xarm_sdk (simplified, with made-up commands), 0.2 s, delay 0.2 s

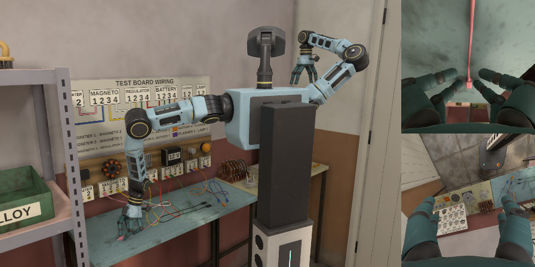R 266 -392 625, 0 0 -100, 0 100 0, 112, tips 19 -66 131, 19 66 131, -19 66 131, -19 -66 131. L 191 565 10, -13 32 -94, -92 -39 0, 29, tips 19 23 109, 19 -23 109, -19 -18 131, -19 18 131. Base. Camera -946 686 692, 90 -37 -22, -38 -93 -1
right.set_servo_cartesian([265.7, -392.3, 624.6, 179.9, -0.1, -180.0])
right.set_gripper_position(850)
right.move_thumb(18.6, -65.8, 131.2)
right.move_index(18.6, 65.7, 131.2)
right.move_middle(-18.6, 65.7, 131.2)
right.move_ring(-18.6, -65.7, 131.2)
left.set_servo_cartesian([190.6, 564.9, 9.6, 179.9, 20.1, -67.3])
left.set_gripper_position(223)
left.move_thumb(18.6, 22.7, 109.1)
left.move_index(18.6, -22.8, 109.1)
left.move_middle(-18.6, -17.6, 131.4)
left.move_ring(-18.6, 17.6, 131.5)
base.move(0.0, 0.0, 0.0)

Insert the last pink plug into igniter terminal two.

right.set_servo_cartesian([265.5, -392.6, 624.6, 179.9, -0.1, -180.0])
left.set_servo_cartesian([190.5, 564.6, 9.8, 179.9, 20.1, -67.3])
left.set_gripper_position(228)
left.move_thumb(18.6, 23.2, 109.1)
left.move_index(18.6, -23.7, 108.9)
left.move_middle(-18.6, 2.9, 127.7)
left.move_ring(-18.6, -2.6, 128.3)
